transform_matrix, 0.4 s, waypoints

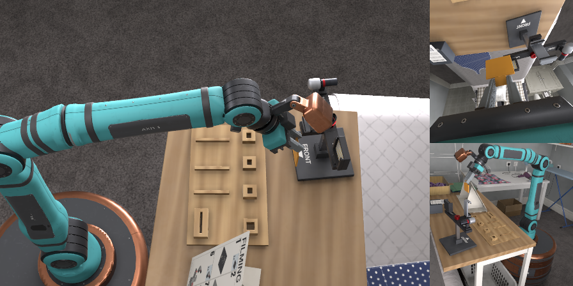R 744 -11 343, 61 -3 -79, 4 100 0, 23. Camera 502 -669 1482, 4 51 -86, 99 -11 -2
matrix: -0.790 0.040 0.611 0.744 0.030 0.999 -0.026 -0.011 -0.612 -0.003 -0.791 0.343; gripper: 0.023

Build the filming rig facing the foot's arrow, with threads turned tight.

matrix: -0.785 0.020 0.619 0.846 0.017 1.000 -0.010 0.010 -0.619 0.002 -0.785 0.347; gripper: 0.000
